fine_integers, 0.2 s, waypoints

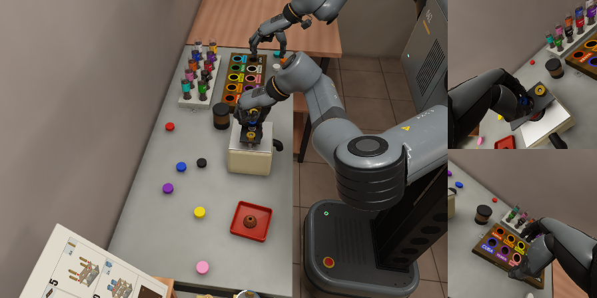R 489 -260 997, 1 0 -100, 100 -1 1, 73, tips 17 2 123, 28 91 125, 6 91 125, -13 40 67. L 509 47 979, -1 1 -100, -100 6 1, 16, tips 17 -29 124, 25 -63 124, 6 -62 124, -13 -40 61. Base. Camera 472 716 1642, 12 -64 -76, -99 -16 -2
48913,-26004,99701,22230,22084,158,7257,1678,186,12349,2757,9062,12469,560,9125,12469,-1311,4029,6667,50937,4700,97872,21497,-22878,-152,1634,1696,-2946,12365,2492,-6251,12419,560,-6209,12396,-1322,-4022,6119,0,0,0

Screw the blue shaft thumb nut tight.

48987,-26022,99662,22235,22089,150,7291,1713,175,12353,2759,9124,12464,560,9180,12469,-1330,4027,6678,50968,4502,97872,15533,-27213,-112,184,1895,-4837,11768,2397,-5500,12225,560,-5556,12108,-1320,-4023,5904,1,-1,3
